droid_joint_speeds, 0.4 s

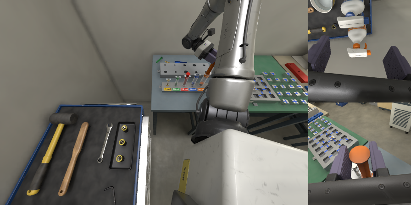R joints -11 131 -65 101 128 -103 -18, 28 -636 246, -90 39 -21, 40 92 0, 33. L joints -4 134 29 100 138 -99 27, 378 366 500, 0 0 -100, 0 100 0, 94. Torso joints 333. Base. Head -71 60. Camera 182 -64 606, 16 -48 -86, -95 -32 0

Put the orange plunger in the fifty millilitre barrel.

[-0.07, -0.22, 0.07, -0.06, -0.02, 0.08, 0.15, 0.71, 0.00, 0.00, 0.00, 0.00, 0.00, 0.00, 0.00, 0.00, 0.000, 0.000, 0.000, 0.000, 0.00, 0.00]
